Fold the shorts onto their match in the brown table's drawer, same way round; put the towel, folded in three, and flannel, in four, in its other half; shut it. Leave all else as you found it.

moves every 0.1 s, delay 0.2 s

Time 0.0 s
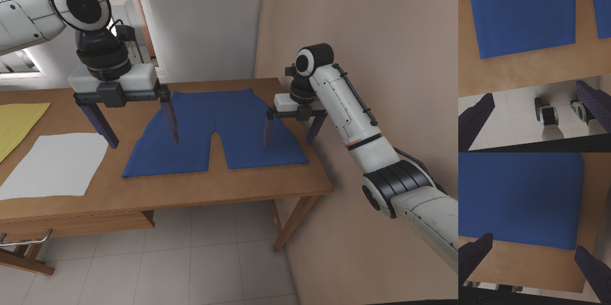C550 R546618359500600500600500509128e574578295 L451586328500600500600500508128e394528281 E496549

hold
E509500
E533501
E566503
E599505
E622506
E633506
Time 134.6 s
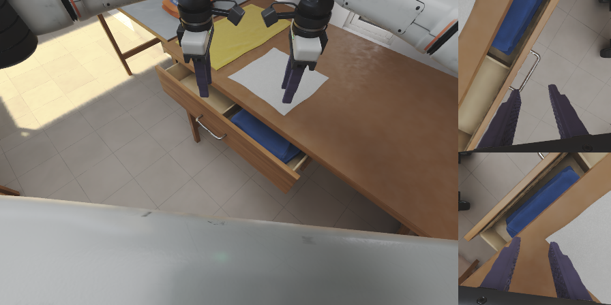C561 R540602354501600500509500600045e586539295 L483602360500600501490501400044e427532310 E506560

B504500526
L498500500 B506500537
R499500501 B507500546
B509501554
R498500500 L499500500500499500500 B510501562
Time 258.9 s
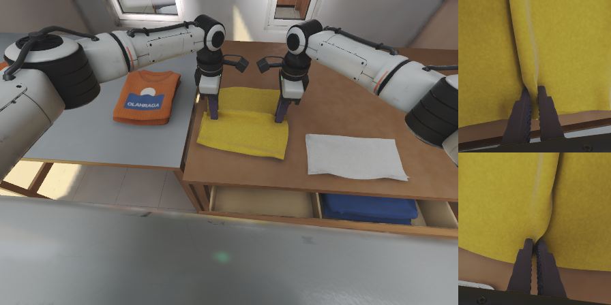C560 R541632357500600495508505600008e578553295 L487632360499600495492495400011e438549310 E506560

hold
R501500499 L499500501501500500500
R501494499500500500500 L499495501
R501484500502500500500 L499487501502500500500
R501475501 L500479501503500500500
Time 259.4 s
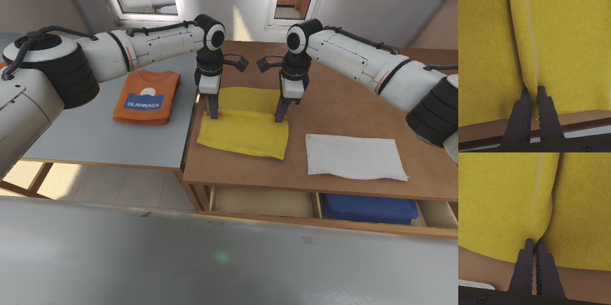C561 R541631356500600495508505600006e579553295 L487631360499600496492496400011e437549309 E506560

R501470502502501500500 L500475501503500500500
R500469502502500500490 L500474502502499500500
R501470502 L500473503
R500470503 L500473503
R500469503500500500500 L500473503
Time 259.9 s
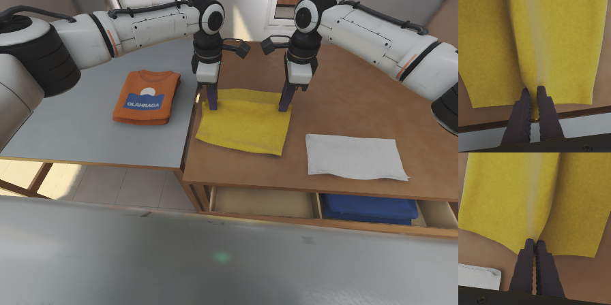C561 R542615357500600499508501600006e584547295 L487618361499600501493500400011e433542310 E506560

R500469504 L500472504
R500470505 L501472505
R500471505 L501473506e505483501
R501474505e495482503 L501477506
R501479505 L500481505
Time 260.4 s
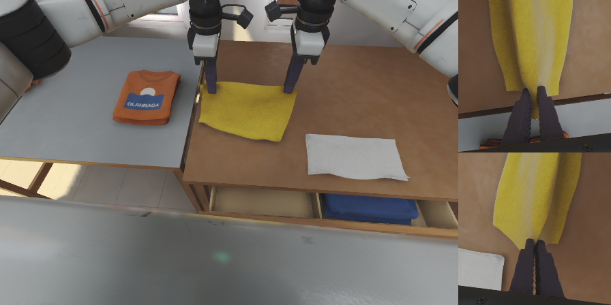C561 R542599359500600499508501600005e582539296 L487603364499600500493500400011e434535311 E506560

R500486504 L501487503
R500492502 L500491502
R500496501 L500496501
hold
R500500500
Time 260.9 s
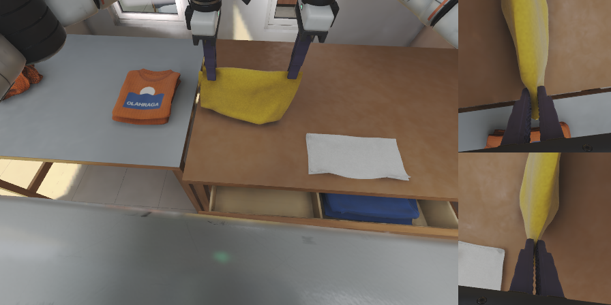C561 R542591361500600499508501600005e580533297 L488595365499600500493500400011e436531311 E506560

hold
hold
hold
hold
hold
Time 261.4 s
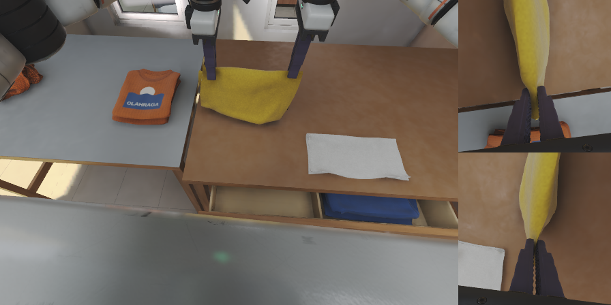C561 R542591361500600499508501600005e580533297 L488596365499600500493500400011e436531311 E506560

hold
hold
R500503496503500499500 L500503497502500499500
R499506492505500499500 L499507494505500499500
R499511486508500499500 L499511489508501499500
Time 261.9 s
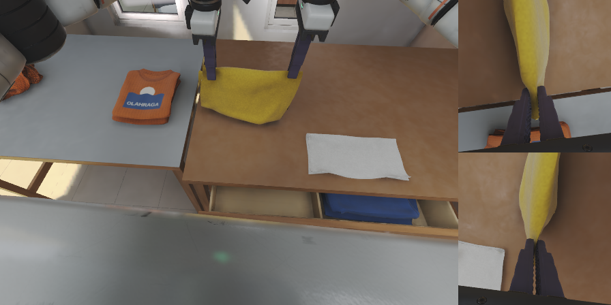C561 R542591360500600501508499600005e582533296 L488596365500600501493501400011e435531310 E506560

R498514481510500499500 L499514485510501499500
R498517478512500499500 L499516482511500499500
R498518478512500500500 L498517481512500498500
R498520478512500500500e516508491 L498517481512500498500e475504493
R497520479512500499500e521513485 L498517481512500499500
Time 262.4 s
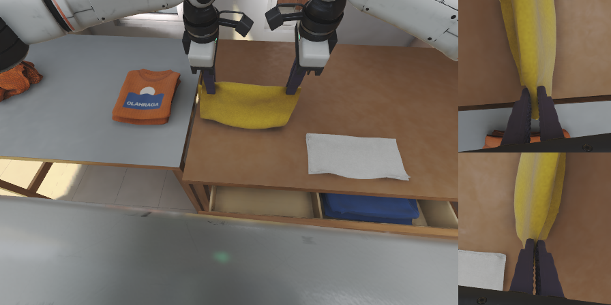C561 R541599350502598521508479597005e598540289 L487604357502598521493521403011e419534308 E506560

R498520479512499499500e517516486 L499518482512500499500
R499521479512499499500e516515486 L499519482511501499500
R498521481511500499500 L499518482511501499500
R498522481511500499500 L498518482511500499500
R498523481511500499500 L498519482511500499500
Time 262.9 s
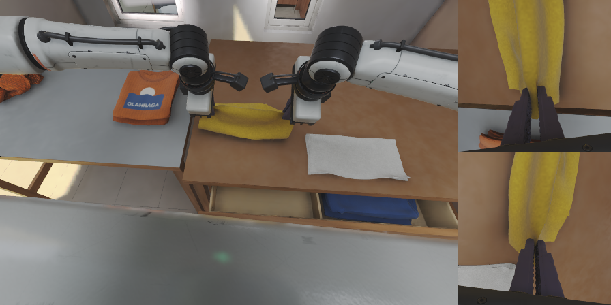C561 R540611339504591542507458590005e607548282 L486614347504591542493542410011e411539305 E506560

R498523482512500499500 L498518483511500500500
R499522482512500499500 L498517484511500500500
R499521482511500499500 L499517484511500499500
R499519485509500499500 L499514486509500499500
R499516488507500499500 L500511489507500499500
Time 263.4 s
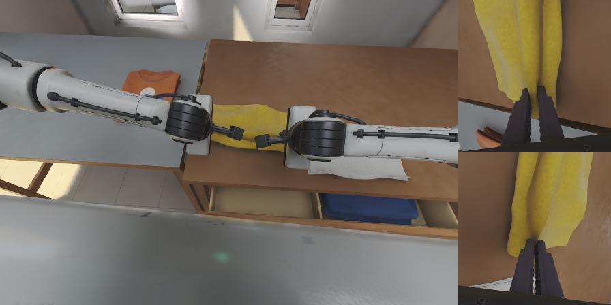C561 R539623329505580560506440579004e609558277 L485624337505580560494560420011e410549303 E506560

R499511491505500499500 L500508493505500500500
R499506494503500500500 L499505495503500500500
R499503498502500500500
L499501500
L500501500
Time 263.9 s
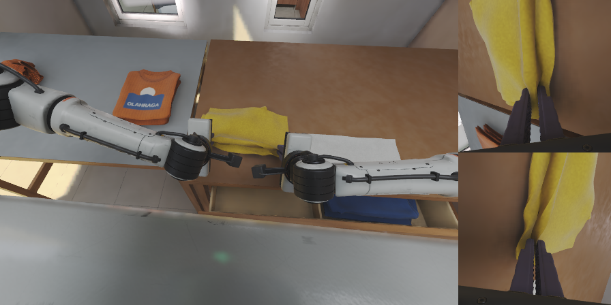C561 R539628325506574567506433574004e608564275 L485627334506574566494567426011e411554302 E506560

hold
L500500500501500500500
hold
B496500501
B484500502
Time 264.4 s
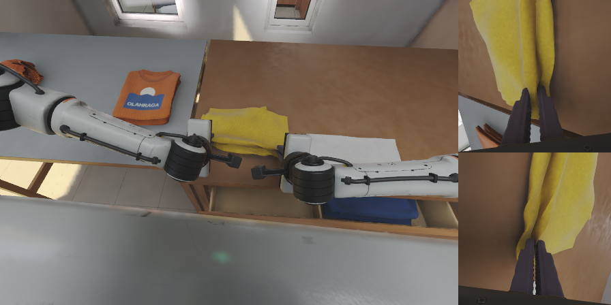C561 R539629325506574567506433574004e608564275 L485627334506574567494567426011e411554302 E506560

B468500503
B455500504
B448500505
B449500505
B457500504
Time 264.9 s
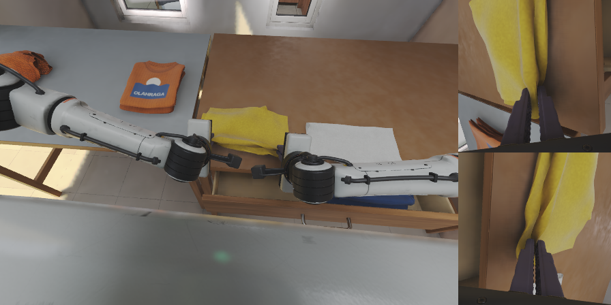C561 R539629325506574567506433574004e608564275 L485627334506574567494567426011e411554302 E506560

B470500502
B487500501
hold
hold
hold
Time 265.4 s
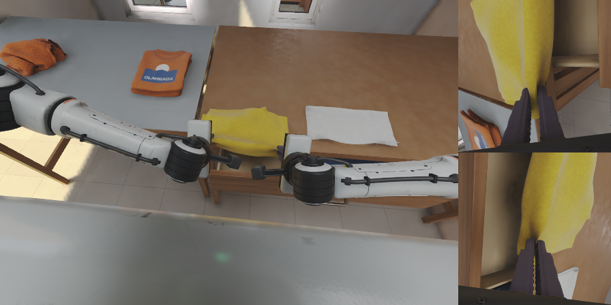C560 R539629325506574567506433574004e608564275 L485627334506574567494567426011e411554303 E506560

hold
hold
hold
L500499499500500500511
L500499498499500501500
L499500496496500501500
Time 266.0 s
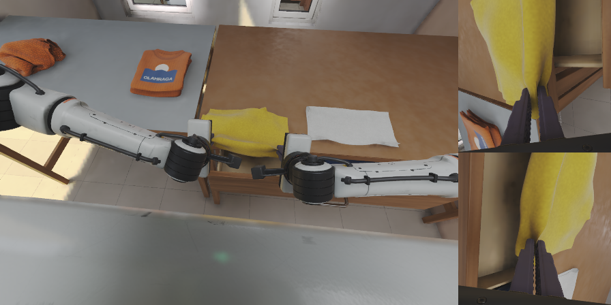C561 R539629325506574567506433574004e608564275 L485627334506574567494567426011e411554302 E506560

L499501494492500501500
L500501490490500501500
L500502488489500501500
L499503486487500501500
L500503486486500501500
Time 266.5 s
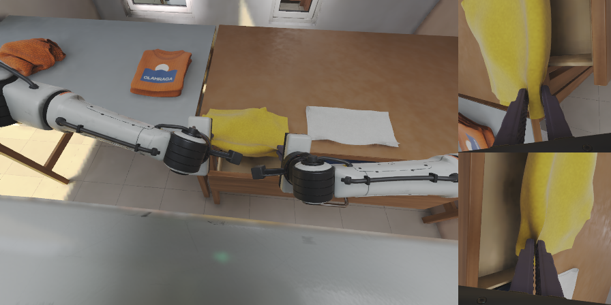C561 R539629325506574567506433574004e608564275 L485628330505582557493558419022e410552303 E506560

L502501485486500501503
L504500484485500501507
L508500482484500501500
L511502480483500502511
L514505479484500502500
